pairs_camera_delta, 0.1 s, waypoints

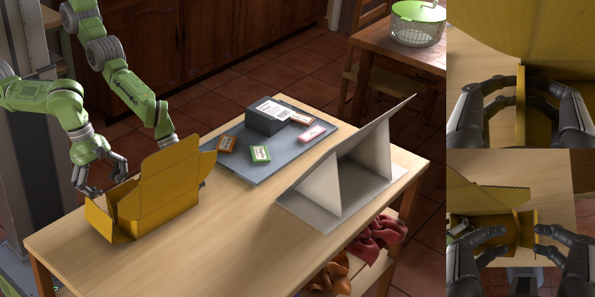R -290 100 1392, 30 86 42, -74 49 -47, 40, tips 18 -28 131, 18 28 130, -18 28 131, -18 -28 131. L -88 131 1594, 40 91 11, -73 39 -56, 4, tips 18 10 129, 18 -10 131, -18 -10 131, -18 10 130. Base. Camera 1068, 3 -81 -59

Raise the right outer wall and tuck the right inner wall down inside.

R: position x=-20 y=+17 z=-25 rotation rx=+2.0 ry=+2.9 rz=-3.5 grip=+1 index index_x=+0 index_y=+1 index_z=+1 middle middle_x=+0 middle_y=+0 middle_z=+0 ring ring_x=+0 ring_y=+0 ring_z=+0 | L: position x=+0 y=+0 z=+0 rotation rx=-0.5 ry=+0.1 rz=-0.4 grip=-4 thumb thumb_x=+0 thumb_y=-13 thumb_z=-10 index index_x=+0 index_y=+18 index_z=-11 middle middle_x=+0 middle_y=+20 middle_z=-14 ring ring_x=+0 ring_y=-21 ring_z=-15 | base forward=+0 left=+0 turn_left=+0.0
